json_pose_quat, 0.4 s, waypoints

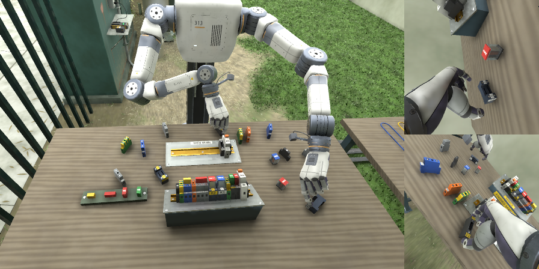R 478 19 35, 0 0 -100, 93 36 0, 38, tips 15 11 124, 15 85 126, 6 43 74, -10 40 66, -21 39 59. L 830 286 59, 58 39 -72, -56 83 -1, 54, tips 15 1 124, 15 -93 125, 6 -44 74, -10 -40 66, -22 -39 60. Base. Camera 1140 -158 693, -68 11 -72, 10 99 5
{"right": {"position": [0.478, 0.019, 0.035], "rotation": [0.001, -0.566, -0.824, 0.001], "gripper": 0.038, "thumb": [0.015, 0.011, 0.124], "index": [0.015, 0.085, 0.126], "middle": [0.006, 0.043, 0.074], "ring": [-0.010, 0.040, 0.066], "little": [-0.021, 0.039, 0.059]}, "left": {"position": [0.830, 0.286, 0.059], "rotation": [0.359, -0.273, 0.886, 0.107], "gripper": 0.054, "thumb": [0.015, 0.001, 0.124], "index": [0.015, -0.093, 0.125], "middle": [0.006, -0.044, 0.074], "ring": [-0.010, -0.040, 0.066], "little": [-0.022, -0.039, 0.060]}, "base": [0.000, 0.000, 0.000]}

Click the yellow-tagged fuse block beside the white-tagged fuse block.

{"right": {"position": [0.481, 0.019, 0.044], "rotation": [0.001, -0.568, -0.823, 0.001], "gripper": 0.019, "thumb": [0.016, 0.032, 0.122], "index": [0.016, 0.063, 0.123], "middle": [0.006, 0.043, 0.072], "ring": [-0.010, 0.040, 0.064], "little": [-0.020, 0.039, 0.056]}, "left": {"index": [0.016, -0.094, 0.125]}}
